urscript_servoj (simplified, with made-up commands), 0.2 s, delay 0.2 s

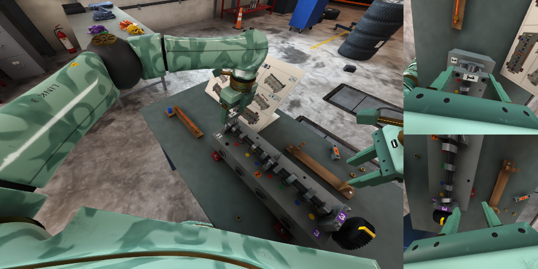R joints 117 85 -101 138 137 -117 22, 307 -338 217, 0 0 -100, 94 -34 0, 50. L joints 100 0 -94 72 128 -106 -30, 491 -48 180, 0 1 -100, 70 -71 -1, 75. Torso joints 352. Base. Camera 134 11 530, 59 9 -80, 15 -99 0
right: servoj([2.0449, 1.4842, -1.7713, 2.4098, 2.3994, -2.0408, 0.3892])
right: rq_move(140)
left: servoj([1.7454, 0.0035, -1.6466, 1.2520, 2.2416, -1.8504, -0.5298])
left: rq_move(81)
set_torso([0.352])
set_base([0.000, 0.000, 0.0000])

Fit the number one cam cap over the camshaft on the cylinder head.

left: servoj([1.7064, -0.0013, -1.6584, 1.2567, 2.1838, -1.8160, -0.5346])
left: rq_move(104)
set_base([0.000, 0.000, -0.0001])
